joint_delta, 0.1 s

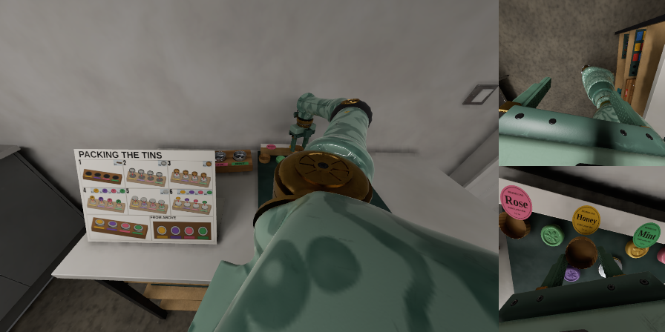R joints 93 108 -106 49 130 -90 11, 96 -809 95, 1 -1 -100, -71 -70 0, 57. L joints 163 59 -137 119 158 -109 81, 359 310 330, 0 0 -100, 0 -100 0, 110. Torso joints 368. Base. Head -70 39. Camera 84 -80 536, 27 -73 -63, -94 -34 0

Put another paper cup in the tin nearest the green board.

R460471571553488470599499 L499499500499500501499500 B500500500 E501500
